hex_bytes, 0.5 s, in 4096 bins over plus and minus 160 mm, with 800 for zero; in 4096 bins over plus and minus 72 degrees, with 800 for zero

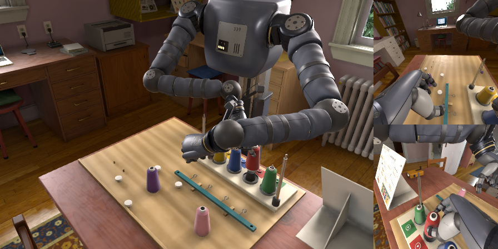R 225 583 788, 47 87 -16, -30 -1 -95, 20, tips 16 21 125, 16 68 125, 7 45 63, -10 43 56, -22 42 51. L 37 540 711, 16 87 46, 94 1 -34, 33, tips 15 -14 124, 15 -79 126, 7 -43 74, -10 -40 66, -21 -39 60. Base. Camera 746, 0 52 85, 100 1 0

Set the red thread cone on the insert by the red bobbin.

7207FC98D800800800F2B800800800800800800800800800800800800800800800800800800800800800A90800800800800800800800800800800800800800800800800800800
